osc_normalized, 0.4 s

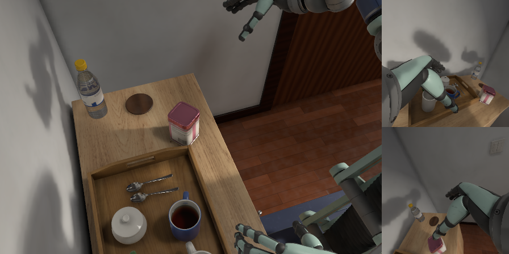R 412 -393 404, 73 -9 -68, -9 -100 3, 96, tips 15 -12 123, 21 106 124, 4 106 125, -13 107 122. L 512 48 281, 8 -78 -62, -96 11 -26, 96, tips 15 12 123, 21 -106 124, 4 -106 125, -13 -107 122. Camera 707 199 877, -17 -56 -81, -95 31 -1

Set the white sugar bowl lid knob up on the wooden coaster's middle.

[0.000, 0.000, -0.005, 0.000, 0.000, 0.000, -0.93, 0.000, 0.000, 0.000, -0.019, 0.000, 0.000, 0.000, -0.198, -0.050, 0.000, -0.166, -0.016, -0.002, 0.000, 0.000, 0.000, 0.000, 0.000, -1.00, 0.000, 0.000, 0.000, 0.000, 0.000, 0.000, 0.000, 0.000, 0.000, 0.000, 0.000, 0.000]
